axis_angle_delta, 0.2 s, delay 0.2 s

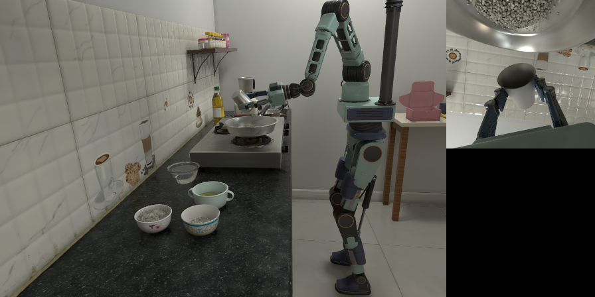R 554 342 286, 98 1 -18, -9 92 -39, 61. Base. Camera 330 1712 501, 22 -93 -29, -97 -22 -6

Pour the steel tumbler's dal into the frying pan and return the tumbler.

position: 1.1 1.4 -1.2; rotation: -0.97 0.11 0.21 24.2; gripper: 4.2
base: 0.0 0.0 0.0
